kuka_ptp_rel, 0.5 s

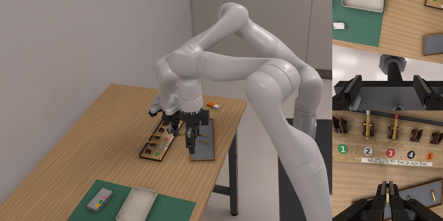R joints 10 44 -19 76 22 67 141, 582 -174 79, -1 -13 -99, -8 -99 13, 5. L joints 14 24 -28 78 11 81 139, 452 85 253, 0 0 -100, 0 -100 0, 85. Camera 246 1045 1093, 23 -78 -58, -97 -20 -12

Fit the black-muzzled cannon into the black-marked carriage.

R: PTP_REL {A1 -0.80, A2 11.46, A3 4.46, A4 -23.49, A5 3.29, A6 13.17, A7 5.10}
R: GRIP(0.0)
